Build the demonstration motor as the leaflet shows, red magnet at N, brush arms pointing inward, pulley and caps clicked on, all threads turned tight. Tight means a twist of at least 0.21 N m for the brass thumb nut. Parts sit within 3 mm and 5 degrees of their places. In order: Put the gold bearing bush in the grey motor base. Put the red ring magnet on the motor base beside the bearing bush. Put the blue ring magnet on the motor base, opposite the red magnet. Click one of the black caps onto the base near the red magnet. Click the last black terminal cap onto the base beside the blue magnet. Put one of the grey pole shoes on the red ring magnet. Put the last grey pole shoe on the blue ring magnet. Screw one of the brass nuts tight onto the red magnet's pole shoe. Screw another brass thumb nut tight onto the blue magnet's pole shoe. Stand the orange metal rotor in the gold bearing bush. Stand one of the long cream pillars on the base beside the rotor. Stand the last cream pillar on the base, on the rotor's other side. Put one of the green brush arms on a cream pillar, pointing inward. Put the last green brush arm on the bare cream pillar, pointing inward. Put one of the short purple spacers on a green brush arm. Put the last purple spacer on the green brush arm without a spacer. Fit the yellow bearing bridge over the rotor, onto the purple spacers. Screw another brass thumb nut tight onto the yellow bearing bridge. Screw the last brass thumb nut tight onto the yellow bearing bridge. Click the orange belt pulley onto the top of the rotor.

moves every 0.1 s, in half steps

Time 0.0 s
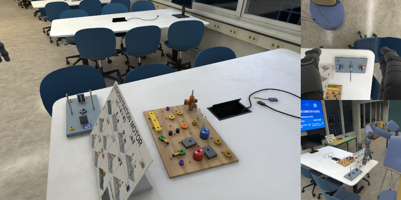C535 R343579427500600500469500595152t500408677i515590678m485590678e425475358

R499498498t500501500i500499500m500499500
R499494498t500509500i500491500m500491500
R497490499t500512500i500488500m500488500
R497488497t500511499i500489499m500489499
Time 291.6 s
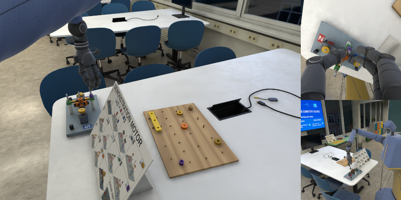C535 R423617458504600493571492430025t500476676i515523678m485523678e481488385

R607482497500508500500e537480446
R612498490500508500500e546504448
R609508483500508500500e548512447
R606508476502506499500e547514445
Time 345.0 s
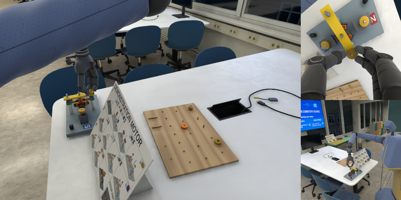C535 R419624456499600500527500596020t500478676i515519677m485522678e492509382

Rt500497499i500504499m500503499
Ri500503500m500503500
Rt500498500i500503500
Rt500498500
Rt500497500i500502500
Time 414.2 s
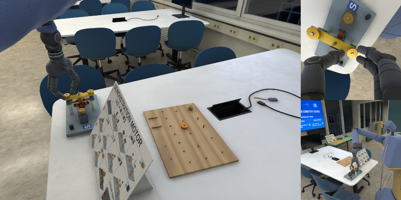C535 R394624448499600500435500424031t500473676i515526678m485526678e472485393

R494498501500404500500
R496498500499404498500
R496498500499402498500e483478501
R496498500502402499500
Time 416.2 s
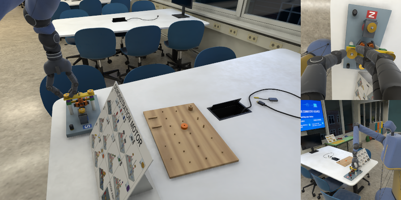C535 R393624447500600500592500538020t500478676i515520678m485521678e458468393

Rt500526488i500479492m500479492
R497498499500506500500t500524489
R497496499500538500500t500524489m500479492
R498496501500572500500
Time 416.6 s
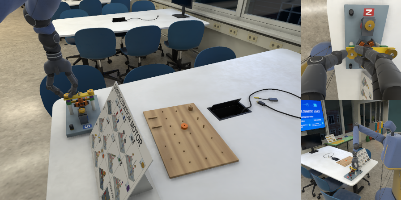C535 R392624448500600500598501521016t500480675i515518677m485520678e459469393

R498498501500590500500e523526503
R498496501500594500500
R498496501500596500500
R500498500500596500500e522528501
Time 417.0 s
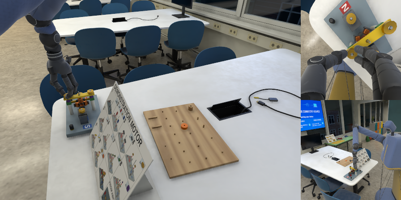C535 R393624448499600500589500454016t500480675i515517677m485520678e464475393

R500496500500594500500
R498496501500592500500
R498496501500594500500e521530502
R500496500500594500500
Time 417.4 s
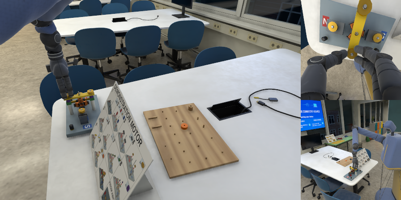C535 R393624448499600500540500409016t500480675i515517677m485520678e468480393

R497496499500596500500e518526501
R499496498500594500500
R497496499500594500500
R497496499500594500500e515526500
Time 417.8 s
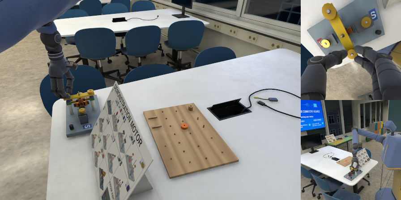C535 R394624448500600500473500404016t500480675i515517677m485520678e472486393

R497496499500594500500
R497496499500594500500
R497496499500594500500e517526499
R497496499500594500500
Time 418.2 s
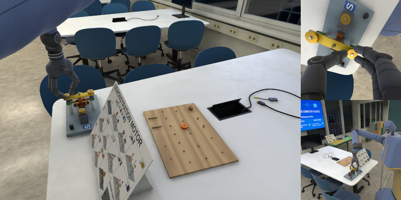C535 R394624448500600500418500442016t500480675i515517677m485520678e474491393

R497496499500594500500e516520497
R497496499501594502500
R497496499500594500500
R497496499500596500500e514522498
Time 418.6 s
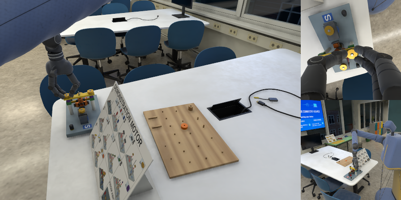C535 R394624447500600500400500507016t500480675i515517677m485520678e477496393

R497496499500594500500
R497496499500594500500
R497496499500594500500e511524499
R497496499500594500500
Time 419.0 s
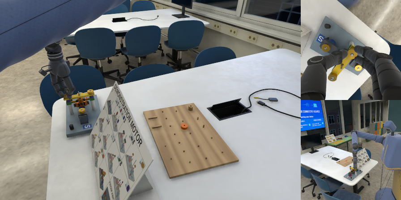C535 R394624447500600499427500568016t500480675i515517677m485520678e479500393

R497496499500596500500e510518498
R498496501500596500500t500518492i500487495m500484494
R498496501502594499500t500506498i500496499m500494499
R498496501502588499500t500499500i500501500m500501500e510516498
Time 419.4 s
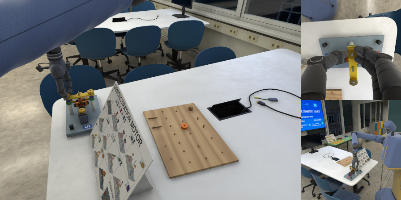C535 R393624447500600500486500599018t500479676i515518678m485521678e480505393

R498496501500558500500t500498500i500502500m500502500e502498499
R500496500t500497500i500503500m500503500e497488499
R499496498500504500500t500497500i500503500m500503500e498488496
R499498498
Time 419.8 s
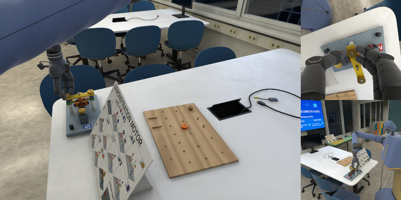C535 R393624447500600500504500600026t500475676i515522678m485525678e480503393

Rt500500499i500502499m500501499
hold
R497498499500492500500i500500499
R497496499500460500500t500499501i500502501m500501500
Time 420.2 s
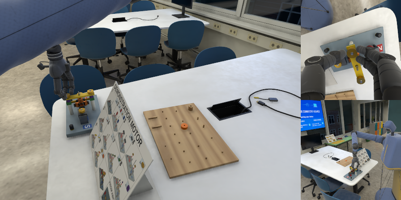C535 R394624447499600500499500600026t500476675i515523677m485525678e480503393

R498494501502424499500t500498501e495484498
R498494501501404497500t500497501i500502501
R500496500499400498500i500502500e493478499
R500498500499400498500
